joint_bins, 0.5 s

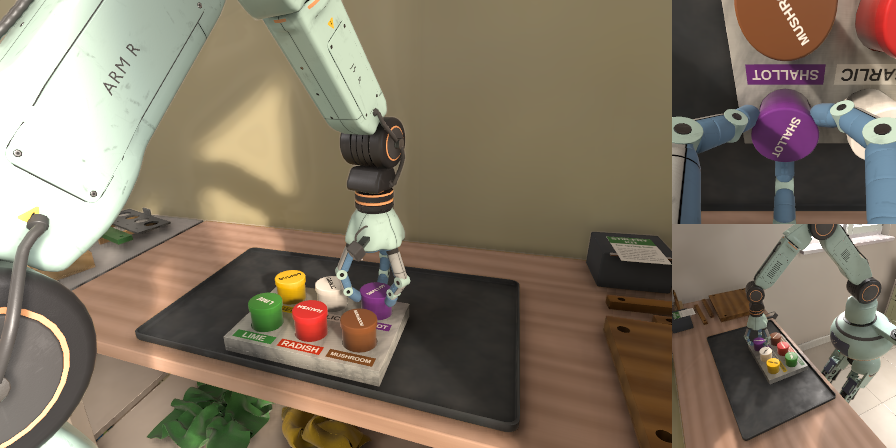R joints 12 29 104 3 39 -74, 466 -106 911, 1 0 -100, 50 87 1, 49, tips 0 -31 146, 28 16 145, -29 17 146. Torso joints 278. Base. Camera -128 -295 1267, 86 37 -35, 38 -92 -5

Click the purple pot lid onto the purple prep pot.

128 122 129 128 132 128 101 128 105 136 155 144 140 100 145 141 128 128 128 128
